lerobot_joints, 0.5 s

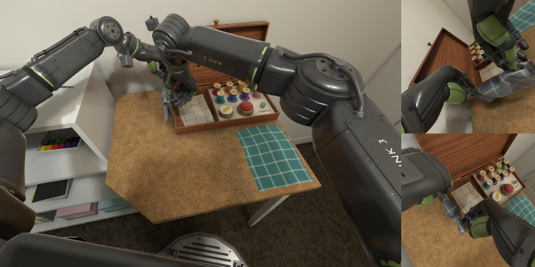R joints 95 -11 -88 58 -101 85 -64, 521 174 141, -17 47 -87, 71 -55 -44, 0, tips 18 44 122, 23 54 125, 6 46 125, -13 47 122, -28 49 109. L joints 80 46 -71 73 99 -58 -39, 626 227 141, 19 -4 -98, -53 84 -14, 0, tips 17 -48 120, 24 -56 126, 5 -38 121, -13 -47 122, -27 -49 109. Torso joints 333. Base. Head 9 52. Camera 98 14 514, 61 9 -79, 15 -99 0
{"right_j1.pos": 94.8, "right_j2.pos": -11.0, "right_j3.pos": -88.2, "right_j4.pos": 58.4, "right_j5.pos": -101.4, "right_j6.pos": 84.9, "right_j7.pos": -64.1, "right_grip.pos": 0, "right_thumb_x.pos": 18.2, "right_thumb_y.pos": 43.7, "right_thumb_z.pos": 121.9, "right_index_x.pos": 22.9, "right_index_y.pos": 54.4, "right_index_z.pos": 125.4, "right_middle_x.pos": 6.5, "right_middle_y.pos": 46.0, "right_middle_z.pos": 125.5, "right_ring_x.pos": -12.7, "right_ring_y.pos": 47.4, "right_ring_z.pos": 121.9, "right_little_x.pos": -28.0, "right_little_y.pos": 49.3, "right_little_z.pos": 109.4, "left_j1.pos": 80.3, "left_j2.pos": 45.8, "left_j3.pos": -70.9, "left_j4.pos": 73.0, "left_j5.pos": 99.3, "left_j6.pos": -57.8, "left_j7.pos": -39.0, "left_grip.pos": 0, "left_thumb_x.pos": 17.5, "left_thumb_y.pos": -48.0, "left_thumb_z.pos": 120.4, "left_index_x.pos": 24.5, "left_index_y.pos": -55.9, "left_index_z.pos": 125.6, "left_middle_x.pos": 5.1, "left_middle_y.pos": -38.2, "left_middle_z.pos": 120.7, "left_ring_x.pos": -12.6, "left_ring_y.pos": -47.1, "left_ring_z.pos": 121.9, "left_little_x.pos": -27.4, "left_little_y.pos": -48.6, "left_little_z.pos": 109.2, "t1.pos": 332.5, "forward.pos": 0.0, "left.pos": 0.0, "turn_left.pos": 0.0, "pan.pos": 8.7, "tilt.pos": 51.7}

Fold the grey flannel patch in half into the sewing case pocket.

{"right_j1.pos": 96.5, "right_j2.pos": -11.0, "right_j3.pos": -91.9, "right_j4.pos": 62.1, "right_j5.pos": -105.4, "right_j6.pos": 84.7, "right_j7.pos": -65.9, "right_grip.pos": 0, "right_thumb_x.pos": 19.0, "right_thumb_y.pos": 66.2, "right_thumb_z.pos": 110.5, "right_index_x.pos": 20.1, "right_index_y.pos": 37.9, "right_index_z.pos": 118.2, "right_middle_x.pos": 4.9, "right_middle_y.pos": 38.0, "right_middle_z.pos": 120.6, "right_ring_x.pos": -12.7, "right_ring_y.pos": 47.6, "right_ring_z.pos": 121.9, "right_little_x.pos": -27.4, "right_little_y.pos": 49.6, "right_little_z.pos": 109.4, "left_j1.pos": 80.1, "left_j2.pos": 44.2, "left_j3.pos": -71.2, "left_j4.pos": 72.2, "left_j5.pos": 98.4, "left_j6.pos": -57.0, "left_j7.pos": -38.3, "left_grip.pos": 0, "left_thumb_x.pos": 18.8, "left_thumb_y.pos": -66.0, "left_thumb_z.pos": 110.1, "left_index_x.pos": 20.0, "left_index_y.pos": -38.2, "left_index_z.pos": 117.6, "left_middle_x.pos": 5.3, "left_middle_y.pos": -38.4, "left_middle_z.pos": 120.4, "left_ring_x.pos": -12.6, "left_ring_y.pos": -47.0, "left_ring_z.pos": 121.9, "left_little_x.pos": -27.3, "left_little_y.pos": -48.5, "left_little_z.pos": 109.2, "t1.pos": 332.5, "forward.pos": 0.0, "left.pos": 0.0, "turn_left.pos": 0.0, "pan.pos": 8.6, "tilt.pos": 51.6}
